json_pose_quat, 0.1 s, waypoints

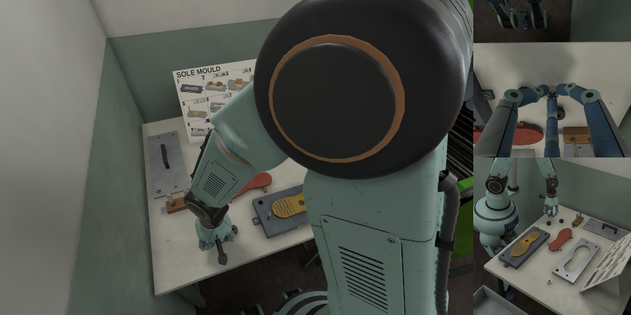R 272 173 896, 1 1 -100, 50 86 1, 14, tips 0 -14 146, 14 8 146, -13 8 146. Base. Head -19 50. Camera 46 185 1526, 61 -21 -76, -32 -95 0
{"arm": {"position": [0.272, 0.173, 0.896], "rotation": [0.004, 0.261, 0.965, 0.004], "gripper": 0.014, "thumb": [0.000, -0.014, 0.146], "index": [0.014, 0.008, 0.146], "middle": [-0.013, 0.008, 0.146]}, "base": [0.000, 0.000, 0.000], "head": [-0.325, 0.869]}

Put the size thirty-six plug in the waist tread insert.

{"arm": {"position": [0.273, 0.170, 0.900], "rotation": [0.006, 0.261, 0.965, 0.002], "gripper": 0.000, "thumb": [0.000, -0.002, 0.140], "index": [-0.002, -0.001, 0.137], "middle": [0.003, -0.002, 0.137]}, "base": [-0.001, 0.000, 0.000], "head": [-0.325, 0.865]}
